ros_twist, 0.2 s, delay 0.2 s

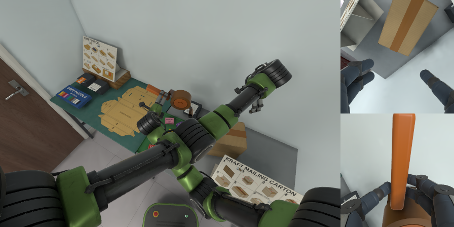R 642 71 447, 96 -27 -2, -7 -33 94, 16, tips 0 -16 145, 12 19 146, -12 16 145. L 582 -345 486, 0 -21 -98, 98 20 -4, 75, tips 0 46 145, 12 -46 147, -12 -45 146. Base. Camera 108 3 1024, 59 3 -81, 6 -100 0

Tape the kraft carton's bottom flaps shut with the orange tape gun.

right_twist: {linear: {x: -0.002, y: 0.010, z: 0.000}, angular: {x: 0.00, y: 0.00, z: 0.00}}
right_gripper: {position: 0.001}
right_thumb: {thumb_x: 0.000, thumb_y: 0.000, thumb_z: 0.000}
right_index: {index_x: 0.000, index_y: 0.000, index_z: 0.000}
right_middle: {middle_x: 0.000, middle_y: 0.000, middle_z: 0.000}
left_twist: {linear: {x: -0.002, y: 0.011, z: 0.003}, angular: {x: 0.00, y: 0.00, z: 0.00}}
left_gripper: {position: 0.074}
left_thumb: {thumb_x: 0.000, thumb_y: 0.000, thumb_z: 0.000}
left_index: {index_x: 0.000, index_y: 0.000, index_z: 0.000}
left_middle: {middle_x: 0.000, middle_y: 0.000, middle_z: 0.000}
cmd_vel: {linear: {x: 0.012, y: -0.024}, angular: {z: -0.03}}
